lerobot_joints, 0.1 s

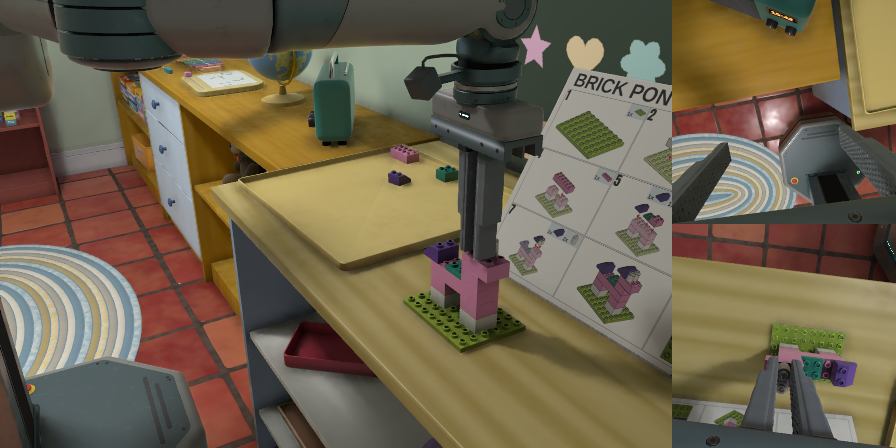R joints 82 78 -85 76 -91 86 -2, 531 -694 123, 0 0 -100, -1 100 0, 14. L joints 107 42 -85 120 -71 98 -101, 488 184 317, 0 0 -100, 0 -100 0, 128. Torso joints 665. Base. Camera 133 -1222 442, 36 84 -41, 91 -41 -5
{"right_j1.pos": 81.9, "right_j2.pos": 77.6, "right_j3.pos": -85.4, "right_j4.pos": 76.0, "right_j5.pos": -90.9, "right_j6.pos": 86.0, "right_j7.pos": -2.4, "right_grip.pos": 11, "left_j1.pos": 106.7, "left_j2.pos": 42.4, "left_j3.pos": -84.8, "left_j4.pos": 119.7, "left_j5.pos": -71.0, "left_j6.pos": 97.9, "left_j7.pos": -100.8, "left_grip.pos": 100, "t1.pos": 664.8, "forward.pos": 0.0, "left.pos": 0.0, "turn_left.pos": 0.0}

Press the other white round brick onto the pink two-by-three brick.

{"right_j1.pos": 81.5, "right_j2.pos": 77.5, "right_j3.pos": -85.6, "right_j4.pos": 75.9, "right_j5.pos": -90.8, "right_j6.pos": 85.6, "right_j7.pos": -2.8, "right_grip.pos": 0, "left_j1.pos": 106.7, "left_j2.pos": 42.3, "left_j3.pos": -84.8, "left_j4.pos": 119.5, "left_j5.pos": -71.0, "left_j6.pos": 98.0, "left_j7.pos": -100.9, "left_grip.pos": 100, "t1.pos": 664.2, "forward.pos": 0.0, "left.pos": 0.0, "turn_left.pos": 0.0}
